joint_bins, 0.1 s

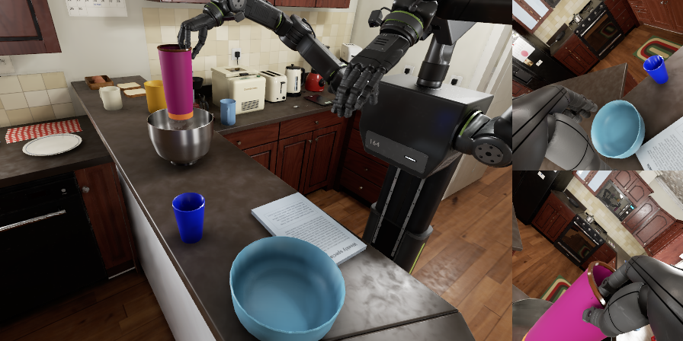R joints -11 120 29 84 110 -54 10, 548 -442 1455, 28 0 -96, 96 0 28, 0, tips 14 33 104, 17 44 106, 3 40 102, -11 41 102, -23 51 91. L joints 157 26 -120 100 115 -72 63, 465 71 1452, 0 0 -100, -100 0 0, 81, tips 13 10 103, 18 -89 104, 3 -89 105, -11 -90 102, -24 -88 86. Torso joints 884. Camera 905 372 1609, -51 -68 -52, -81 58 5

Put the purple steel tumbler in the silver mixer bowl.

130 123 124 136 121 133 133 0 128 128 128 128 128 128 128 128 128 128 128 128 128 128 128 128 128 128 128 128 128 128 255 128 128 128 128 128 128 128 128 128 128 128 128 128 128 128 128
